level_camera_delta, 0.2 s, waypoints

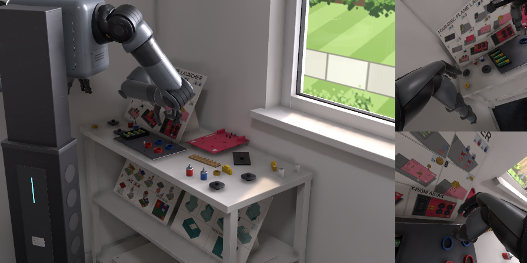R -122 752 2177, 1 100 -1, 99 -1 17, 42, tips 17 19 124, 26 77 125, 6 78 125, -13 40 67. L -494 655 2254, 0 100 -1, -63 0 -77, 96, tips 17 13 122, 29 -106 123, 6 -107 125, -18 -107 121. Base. Camera 849, 0 34 94, 100 0 0

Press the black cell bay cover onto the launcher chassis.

R554500471500504500495t500501500i500496500m500495500r500500500 L499500500500500500500t500500500i500500500m500500500r500500500 B500500500
